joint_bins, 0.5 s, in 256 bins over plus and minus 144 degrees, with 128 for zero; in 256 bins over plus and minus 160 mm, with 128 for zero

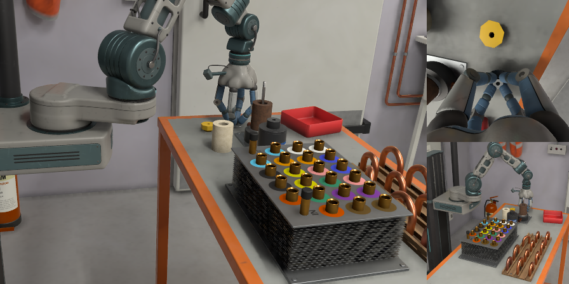R joints 21 -53 26 109 0 45 -27, 536 132 24, 0 -1 -100, 53 85 -1, 15, tips 0 -16 157, 17 0 157, 0 18 157, -18 0 157. Torso joints 594. Base. Camera 44 -1222 531, 28 88 -38, 96 -28 6

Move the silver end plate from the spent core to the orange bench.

128 127 129 127 128 128 128 1 128 126 129 132 128 131 128 131 131 125 128 130 128 128 128 128
